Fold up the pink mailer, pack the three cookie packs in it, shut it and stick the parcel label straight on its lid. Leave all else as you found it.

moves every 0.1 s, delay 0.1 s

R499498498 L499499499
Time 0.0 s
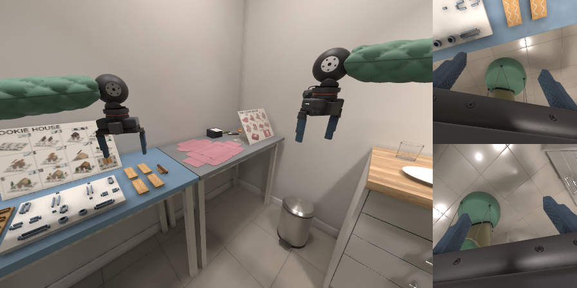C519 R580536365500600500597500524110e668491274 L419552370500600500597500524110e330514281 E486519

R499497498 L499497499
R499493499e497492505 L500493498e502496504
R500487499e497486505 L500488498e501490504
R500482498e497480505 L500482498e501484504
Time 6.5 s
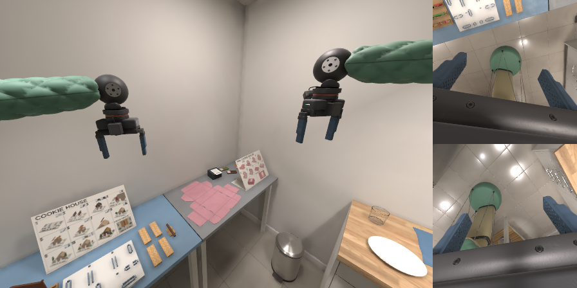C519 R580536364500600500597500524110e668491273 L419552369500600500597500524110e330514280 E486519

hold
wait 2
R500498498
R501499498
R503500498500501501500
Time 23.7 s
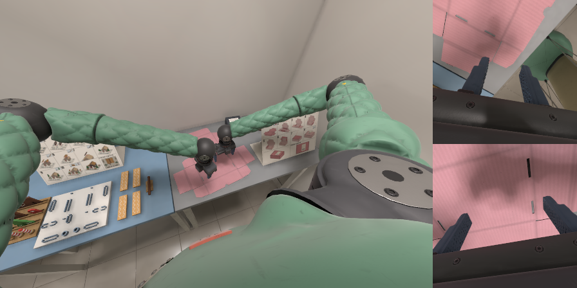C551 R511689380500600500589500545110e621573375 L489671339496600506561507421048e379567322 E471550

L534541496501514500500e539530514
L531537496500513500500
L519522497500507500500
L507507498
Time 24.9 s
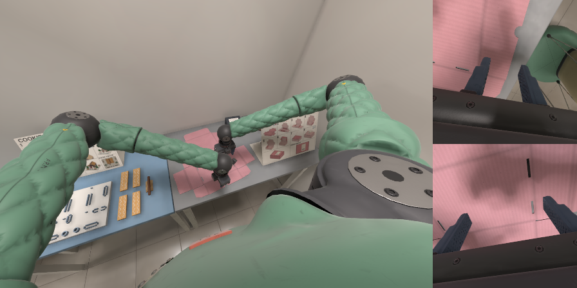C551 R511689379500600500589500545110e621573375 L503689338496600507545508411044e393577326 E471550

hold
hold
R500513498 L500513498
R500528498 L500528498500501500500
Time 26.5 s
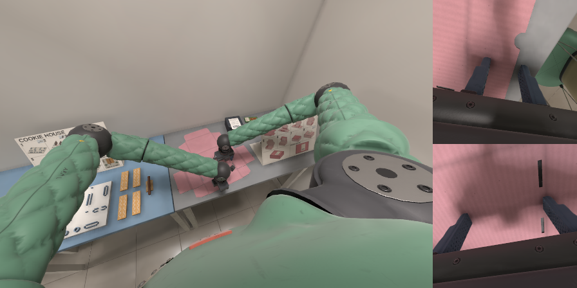C550 R510706380500600500589500545109e615581377 L503706339497600506544507411044e396589325 E471550

R500516498 L498498501
L497498503
L496498506
L496498506
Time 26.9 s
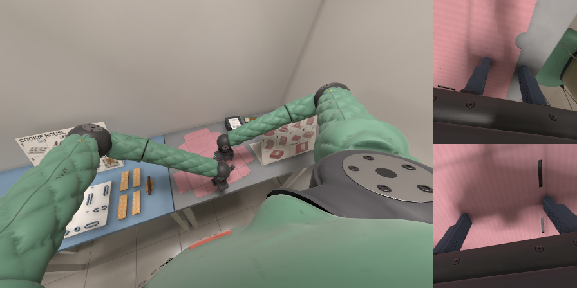C550 R510706381500600500589500545109e614582378 L502706341496600507544508411044e395588326 E471550

L496498505
L496498504
L496495504
R500516498500500500500 L496492504
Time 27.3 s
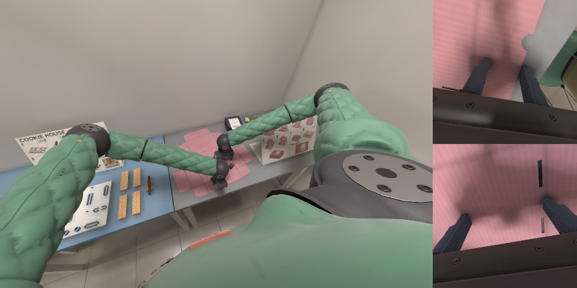C550 R510706381500600500590500544109e614582379 L501706342497600506544507411047e394588326 E471550

L496491504
L496490505
L496489506
L496488506
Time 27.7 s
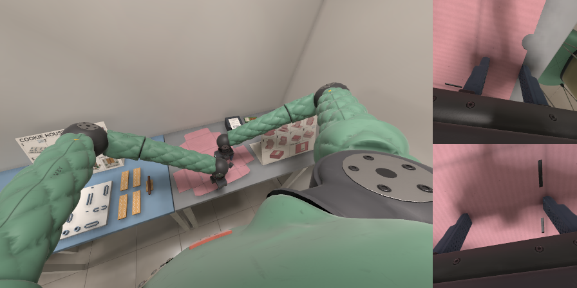C550 R510706381500600500590500544109e614582379 L500703343497600506544507410047e393586326 E471550

L495487507
L497488503
L498489502
L499492500
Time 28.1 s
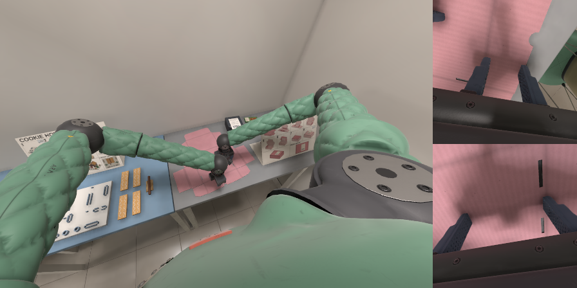C550 R510706381500600500590500544109e614582378 L499698345496600507544508411044e392582326 E471550

L504497491504500502500e509498504
L508504483508500504500e517503506
L508513485509500504500e519510505
L504518490508500504500
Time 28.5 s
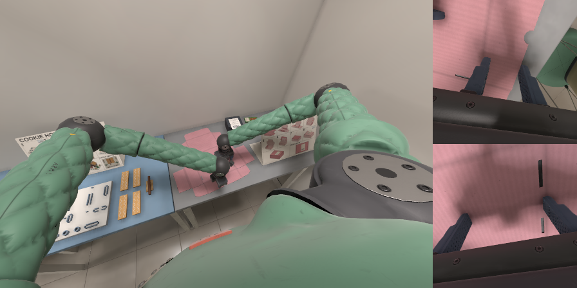C550 R510706381500600500590500544109e615582378 L501699341493599514544516412044e397584328 E471550

L501511496505500503500
hold
hold
L499499499
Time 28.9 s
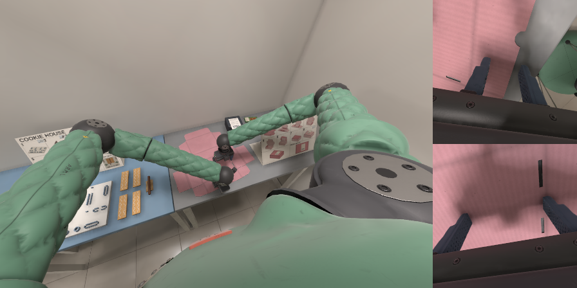C550 R510706381500600500590500544109e614582378 L502703340490597520543523413044e399586328 E471550

hold
hold
L499500500
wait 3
R501516498500500500500 L499504500493501496500
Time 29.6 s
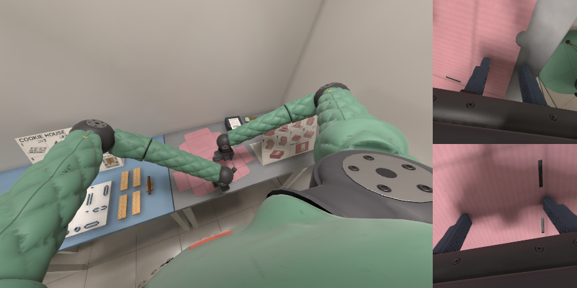C550 R510706381500600500590500544109e614582378 L502704340490597520543523413044e399586328 E471550

R500516498500501500500 L499508501487501493500
L498506502490501495500
L498502503496501498500
L497500504
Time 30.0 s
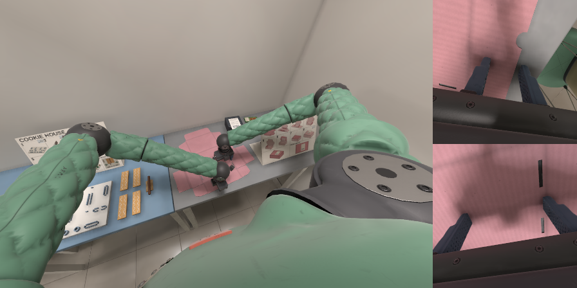C550 R510706381500600500590500544109e614582378 L501706341496600508543508410044e395588326 E471550

L496499505
L496499505
L496498504
L496496504
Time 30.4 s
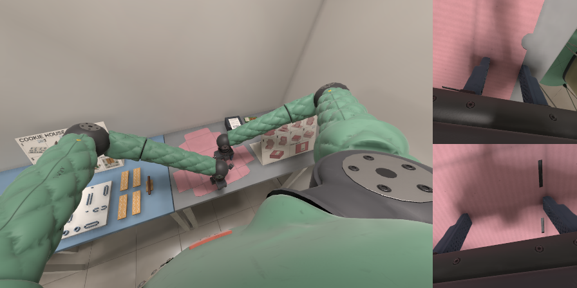C550 R510706381500600500590500544109e614582379 L500706342497600507543507410046e394587326 E471550

L496493504
L497491505e499492502
L497490505e501491503
L496489506
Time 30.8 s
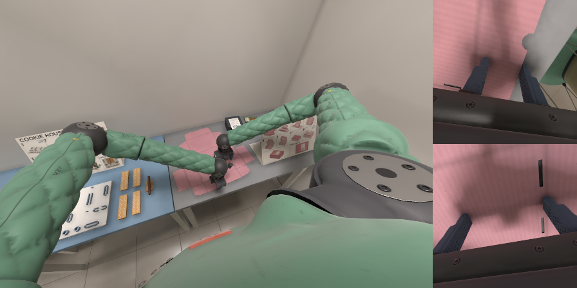C550 R510706382500600500590500543109e614582379 L500704343497600506543507410047e393585327 E471550

L496489506
L496489507
L496489508
L496489508
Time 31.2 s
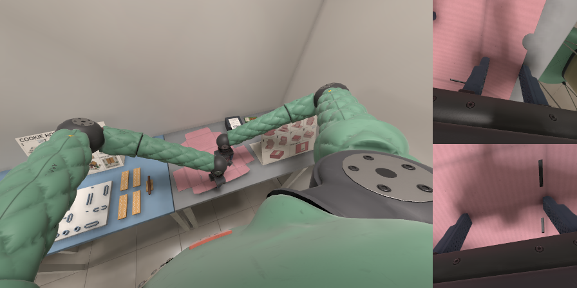C550 R510706382500600500591500542109e614582379 L499700344497600506542506410047e392582327 E471550

L498492503
L504498491505499502500
L508504481508499504500
L508512483509500504500e519510505
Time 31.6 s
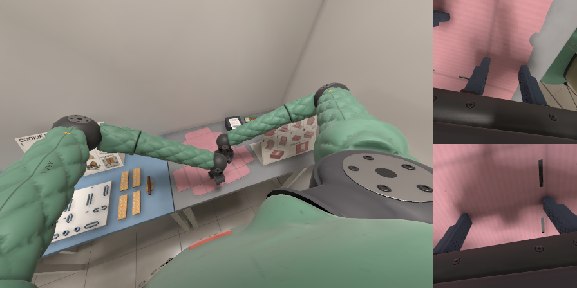C550 R510706381500600500591500542109e615582378 L499698343495599511543512411044e394582327 E471550

L504517490508501504500e518511504
L501513496505500502500
L500504498502500501500
hold
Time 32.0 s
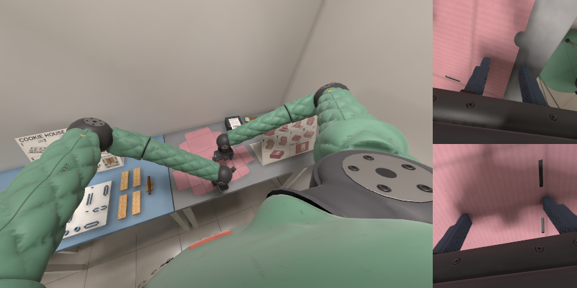C550 R509706381500600500591500542109e614582378 L501703340490598520542522412044e398585328 E471550

hold
L497502501500501500500
L495504503500502500500
L494502504502501501500
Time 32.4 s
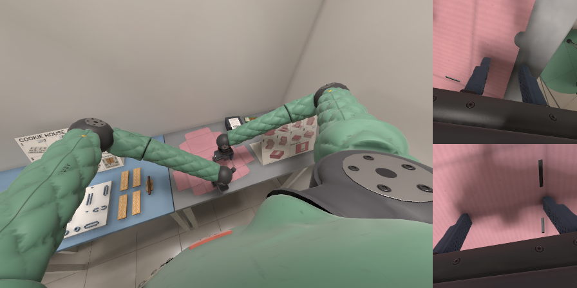C550 R510706381500600500591500542109e614582378 L500704341490597520541523412044e398585328 E471550

L496498505504500502500
L498494503509500504500
L499490502514500506500e508506501
L498486503516500507500e504512498
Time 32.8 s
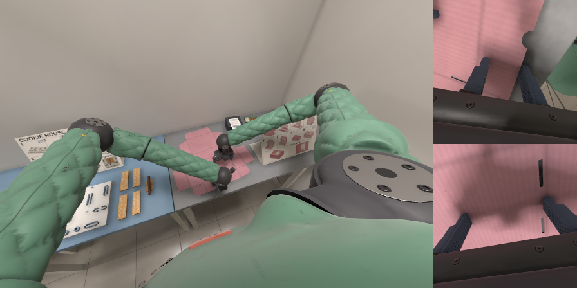C550 R510706381500600500591500542109e614582378 L499703342486595529539532414046e400585329 E471550

L498484504515500506500e505509499
L497484505512500505500e504505500
L497485506510500504500e501504499
L496487507507500503500e497506497
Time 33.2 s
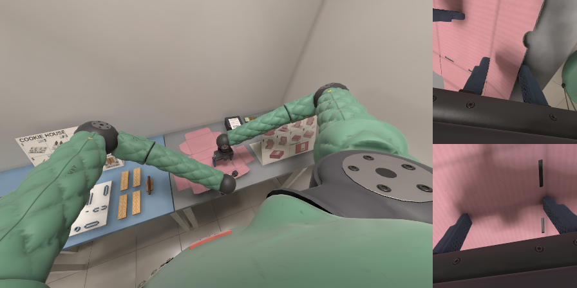C550 R509706382500600500591500542109e614582379 L498697343479586546536551421046e401588328 E471550

L496489508505500502500e496505497
L496494506e496505497
hold
L498498502
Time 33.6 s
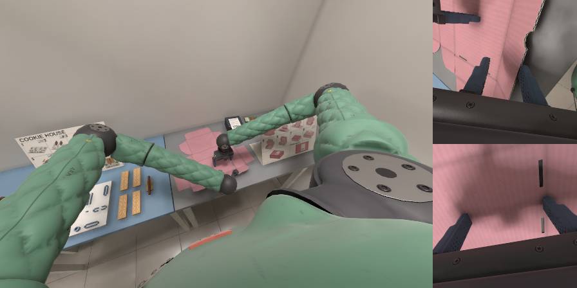C550 R510706382500600500591500542109e614582378 L498694345477583550535555424045e399590327 E471550

hold
L498498502
L496495506499500500500
L492491511497500499500
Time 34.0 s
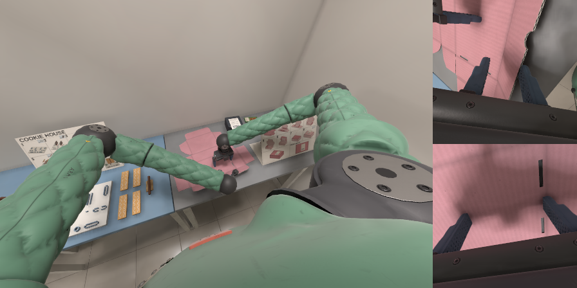C550 R509706382500600500591500542109e614582378 L497694345478583550534555424045e398589327 E471550

L488490515495500498500
L486492516493500497500
L483493519492500496500e479486495
L481495521492500496500e480486495
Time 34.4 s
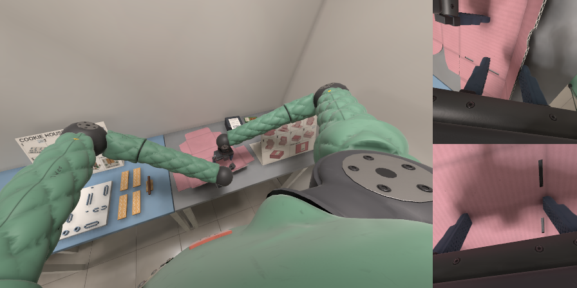C550 R509706381500600500591500542109e614582378 L493690351481589542537546419045e390584325 E471550

L479499523e485489496
R502516497 L480504521499500500500
L482507520
L486510516
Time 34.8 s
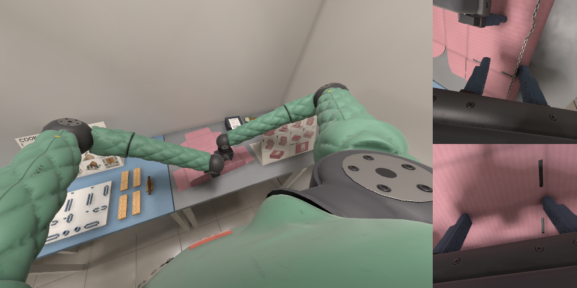C550 R510706381500600500591500542109e614582378 L486690360484592537538540417045e385581323 E471550

L490510512
L492508509
L494505505
L496501500
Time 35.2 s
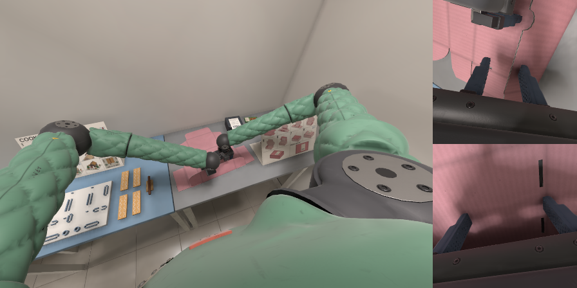C550 R510706381500600500591500542109e614582378 L483694365484592537538540417045e384583323 E471550

L495494487499500500500
L493489472497500499500e488492496
L488494459
L482503453
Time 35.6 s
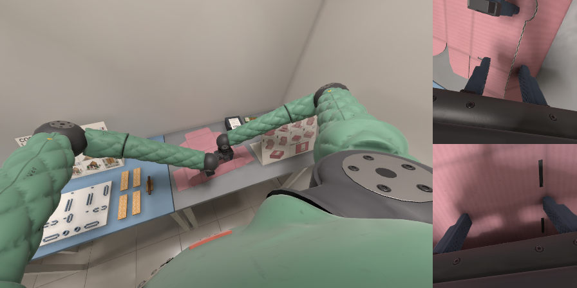C550 R510706381500600500591500542109e614582378 L481691357485593535539538416044e379580320 E471550

L472511454
L464514460e471505480
L460511468e468498479
L461507472499500500487e468496478
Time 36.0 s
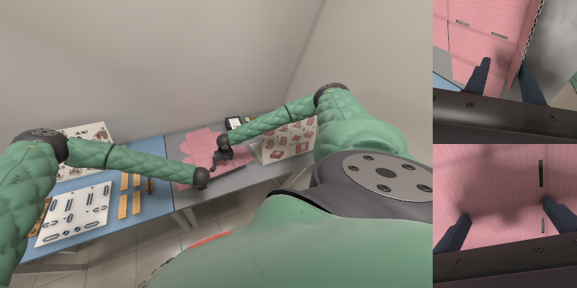C550 R510706381500600500591500542109e615582378 L468696339485593535538538416044e366583312 E471550

L480508471e483505485
L504512470500500501493e501517496
L526513482504500502500e523526509
L535511499506500503514
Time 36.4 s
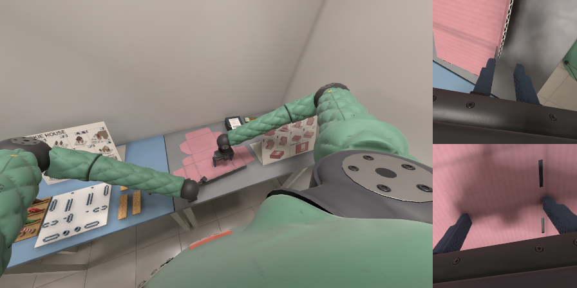C550 R511706382500600500591500542109e616582379 L464700328484592535538538416030e367589310 E471550

L519499515502500501500
L498488526497500498535
L495485530498500496500e490479501
L507488530501500494509e499489503
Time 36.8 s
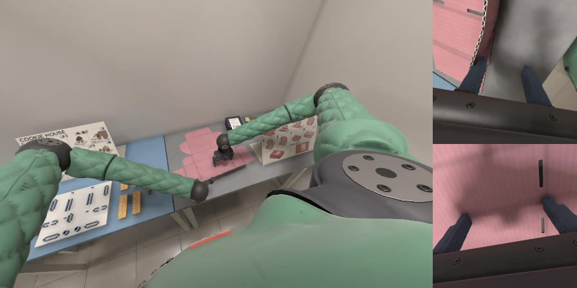C550 R510706381500600500591500542109e614582378 L469699335484592536538540416065e368587312 E471550

L522492527504500492500e504501503
L530494524505500490487e507509502
L531497518503501490500e507511501
L528498514501501489462e505509500
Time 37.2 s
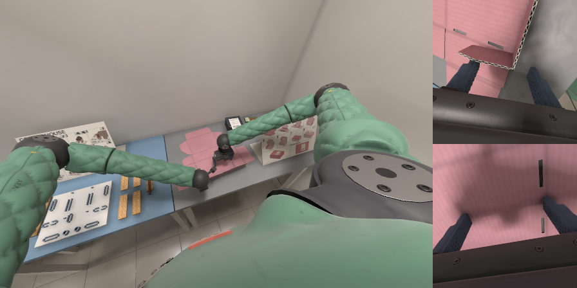C550 R510706382500600500591500542109e615582378 L479697346495591540543538418071e372589313 E471550

L523500509498501490500
L519501506495502491475
L516501504494502494500
L512500501495502496500
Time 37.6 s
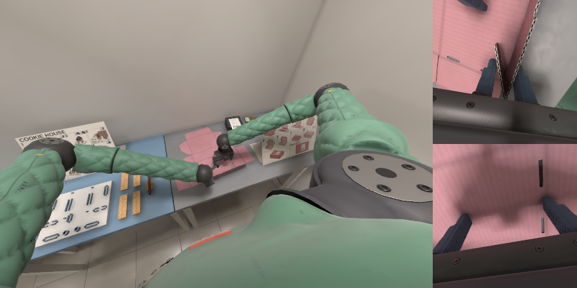C550 R510706382500600500591500542109e615582378 L489697351508593536546528416015e373591314 E471550

L507500499496501498497
L501497500498500499528
L491481507495498499500
L481466514491495499533e487468502
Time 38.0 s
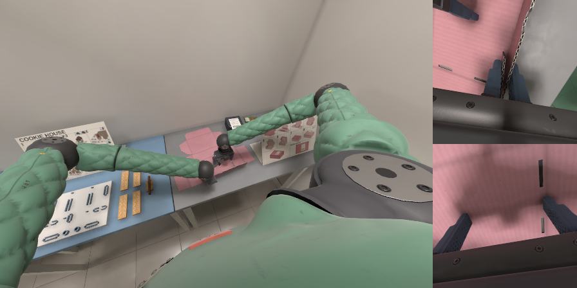C550 R510706381500600500591500542109e615582378 L491696351511595530546522414022e372588314 E471550

L475467519490486497500e484472498
L473476521491478496500
L472486521491474496500
L474493518492473496500
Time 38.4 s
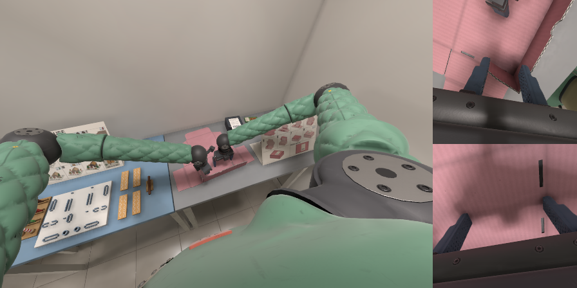C550 R510706381500600500591500542109e615582378 L480684360510598519566508425045e365581311 E471550

L474500517494472496500e489511488
L473504516494472497500e491511489
L473507515494472498500e493513490
L473509514495472498500e494514490
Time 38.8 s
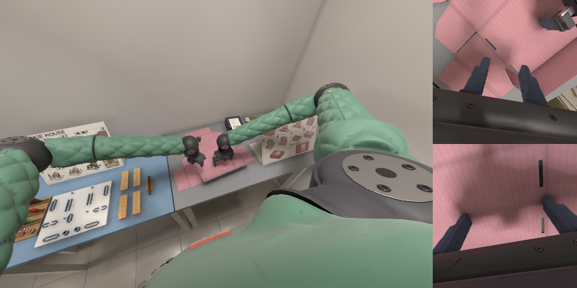C550 R510706381500600500591500542109e615582378 L469685367508599513591498459045e360586306 E471550

L473510515495471498500e494515490
L473509515495472498500e496514491
L474509515495472498500e497514492
L474509514495472498500e497513492
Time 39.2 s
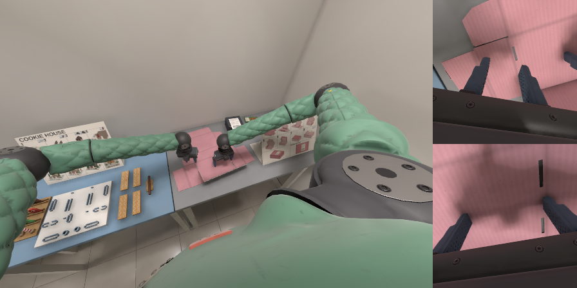C550 R510706381500600500591500542109e615582378 L458689374507599508600493501045e358591301 E471550

L473510514495472498500e498514492
L475511514496474498500e500513494
L485525508498484499500
L495536503
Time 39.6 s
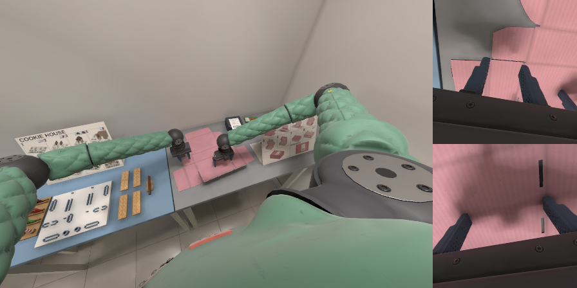C550 R510706381500600500591500542109e615582378 L447695380507600503591492540045e357597298 E471550

L501527499
L501508499500500500500
hold
hold
